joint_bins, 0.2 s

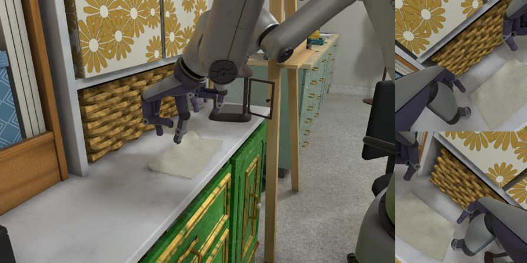R joints -40 57 88 -71 17 64, 566 211 884, 6 2 -100, 81 59 6, 17, tips 16 24 137, 25 78 138, 5 36 99, -11 30 88. L joints 27 12 136 -150 22 139, 457 391 883, 7 0 -100, -90 -43 -7, 16, tips 16 -25 137, 25 -78 138, 5 -36 99, -11 -30 88. Camera -114 682 1135, 78 -51 -36, -55 -84 -1

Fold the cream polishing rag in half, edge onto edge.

129 109 151 132 127 124 41 128 128 128 128 128 128 128 128 128 128 128 128 136 107 140 119 112 130 38 128 128 128 128 128 128 128 128 128 128 128 128
